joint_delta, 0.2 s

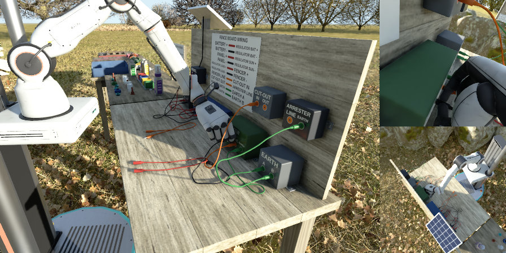R joints -16 50 98 112 -49 -7, 741 46 30, 35 2 -94, 35 -93 10, 0, tips 23 53 154, 26 78 157, 9 64 89, -14 62 79, -31 60 72. Torso joints 591. Base. Camera 520 -806 495, 6 91 -42, 100 -7 0

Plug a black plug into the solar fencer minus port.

R500501499498502500500t501498500i500502500m500500500r500500500l500500501
